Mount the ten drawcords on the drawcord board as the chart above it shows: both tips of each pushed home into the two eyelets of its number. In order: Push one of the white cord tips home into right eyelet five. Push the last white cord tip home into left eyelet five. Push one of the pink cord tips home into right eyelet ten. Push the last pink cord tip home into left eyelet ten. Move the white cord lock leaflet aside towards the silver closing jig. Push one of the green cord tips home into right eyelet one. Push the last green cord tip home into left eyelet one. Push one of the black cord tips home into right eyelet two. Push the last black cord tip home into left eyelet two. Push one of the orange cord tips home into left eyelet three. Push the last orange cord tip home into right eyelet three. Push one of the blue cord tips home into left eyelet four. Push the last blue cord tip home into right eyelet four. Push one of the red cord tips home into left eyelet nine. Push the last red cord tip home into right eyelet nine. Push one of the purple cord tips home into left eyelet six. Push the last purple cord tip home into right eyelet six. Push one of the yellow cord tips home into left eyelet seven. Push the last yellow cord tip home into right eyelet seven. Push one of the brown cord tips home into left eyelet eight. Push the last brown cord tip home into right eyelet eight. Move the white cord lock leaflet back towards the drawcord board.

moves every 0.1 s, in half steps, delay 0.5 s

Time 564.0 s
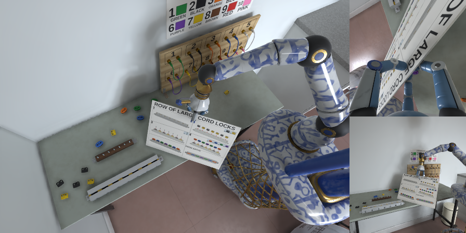C566 R530698331492596475529526592001t500489633i506505632m495505633e611609352

R491480467
R491480465e492500487
R491478465
R491472469
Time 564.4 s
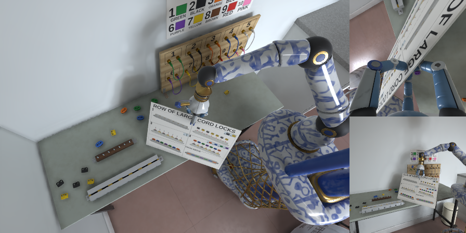C566 R528695326492597475529526592001t500490633i506505632m495504633e611609350

R494464475
R497454482
R499446492
R500450498
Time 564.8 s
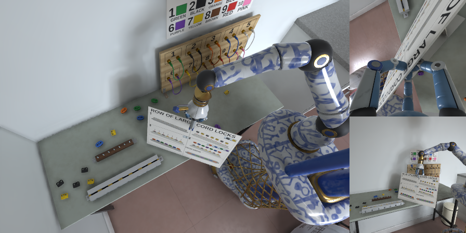C566 R526691318492597475529526592000t500490633i506505632m495504632e609608346

R500462500
R500478500
R500490500
hold
